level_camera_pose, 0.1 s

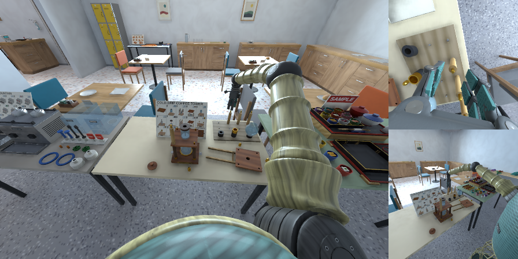R 319 575 964, 0 100 0, 56 0 83, 50. Base. Head -27 41. Camera 772, 0 66 76, 100 0 0
R580644491500600500556500583050 B500500500 E500500

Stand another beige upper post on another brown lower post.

R580648491501600501555499583050
